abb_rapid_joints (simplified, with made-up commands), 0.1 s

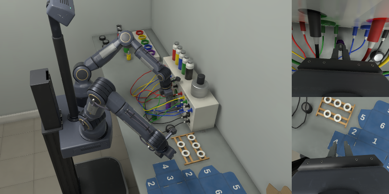R joints 54 13 7 105 18 42 -91, 391 -459 159, 41 22 -88, 47 -88 0, 23. L joints -4 61 29 79 -60 57 56, 567 16 74, 17 0 -98, -1 -100 0, 10. Torso joints 586. Base. Camera 19 -1293 1301, 22 73 -65, 96 -29 0
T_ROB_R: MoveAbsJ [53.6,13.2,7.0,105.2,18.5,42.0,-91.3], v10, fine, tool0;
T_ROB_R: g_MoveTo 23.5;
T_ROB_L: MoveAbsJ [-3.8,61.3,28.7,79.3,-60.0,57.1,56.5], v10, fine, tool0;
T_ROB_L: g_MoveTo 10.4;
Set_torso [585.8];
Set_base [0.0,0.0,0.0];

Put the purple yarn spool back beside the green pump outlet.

T_ROB_L: MoveAbsJ [-3.8,61.2,28.7,79.5,-60.0,57.0,56.7], v20, fine, tool0;
T_ROB_L: g_MoveTo 22.4;
Set_base [-0.1,0.0,0.0];
